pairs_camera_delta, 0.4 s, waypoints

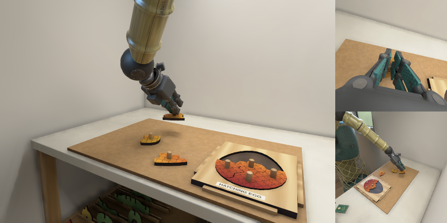R 25 -20 723, 45 45 77, 81 16 -56, 10. Camera 256, 3 -97 -23

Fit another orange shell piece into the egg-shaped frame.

position x=+43 y=+6 z=-44 rotation rx=+2.2 ry=-24.4 rz=-6.1 grip=-10
